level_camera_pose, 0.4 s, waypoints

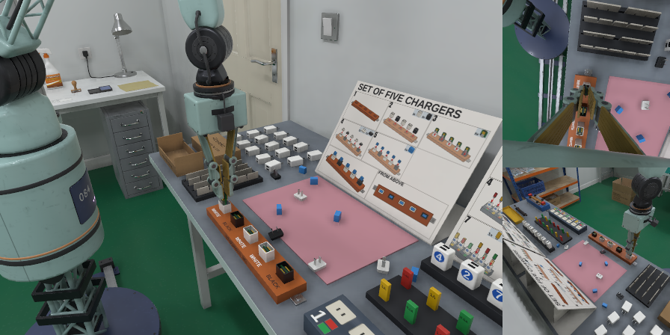R -93 451 787, 0 100 0, 88 0 47, 13. Base. Camera 536, -2 45 89, 100 5 0
R477613447500600500588500547013 B500500500

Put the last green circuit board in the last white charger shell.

R477614447500600500588500547000
